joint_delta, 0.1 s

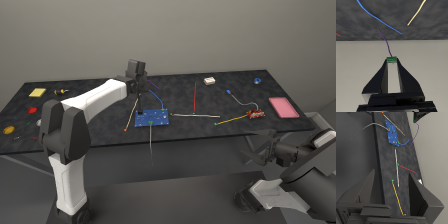R joints -62 -10 134 85 33 10, 235 -316 1015, 62 62 -48, 73 -23 65, 75. L joints 26 32 78 18 106 19, 591 75 982, 81 -9 -58, 3 99 -10, 21. Head -5 52. Camera 29 -6 1499, 61 -5 -79, -9 -100 0

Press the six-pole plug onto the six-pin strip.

L482512519494491493490
